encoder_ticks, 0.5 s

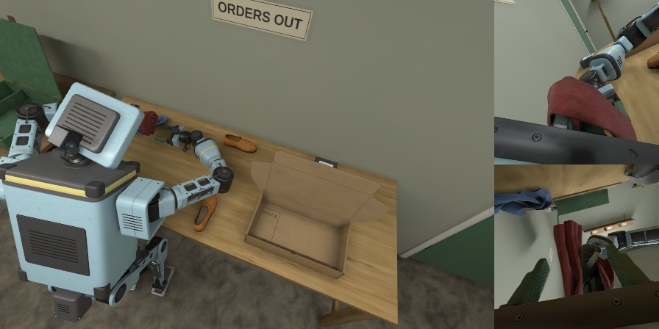R joints 99 46 -76 93 162 -44 89, 552 -67 124, 2 100 -5, -100 2 0, 80. L joints 132 34 -106 98 -153 -29 -159, 543 -44 233, 3 -100 0, -71 -2 -70, 10. Torso joints 319. Base. Camera -269 -641 1071, 60 6 -79, 19 -98 6
3177,2573,1181,3105,3896,1549,3060,80,3549,2438,847,3158,313,1721,244,10,319,0,0,2048

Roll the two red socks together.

3156,2524,1204,3099,3845,1582,3093,80,3546,2437,847,3157,313,1720,243,10,320,0,0,2048
